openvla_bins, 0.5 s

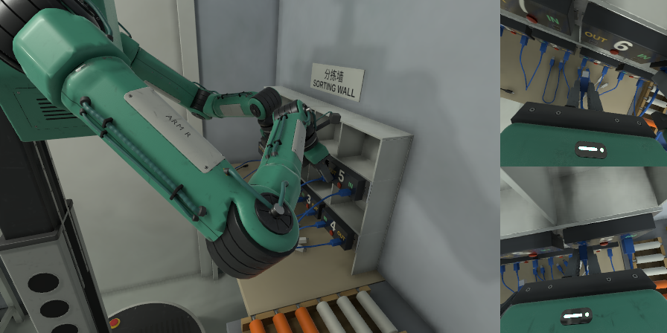R 212 25 755, 54 68 49, 28 40 -87, 15. L 111 -14 863, 33 78 54, 44 38 -81, 15. Base. Camera 605, 1 -91 -42

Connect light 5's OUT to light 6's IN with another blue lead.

119 129 125 128 128 128 1 129 128 128 128 128 128 0 129 128 128
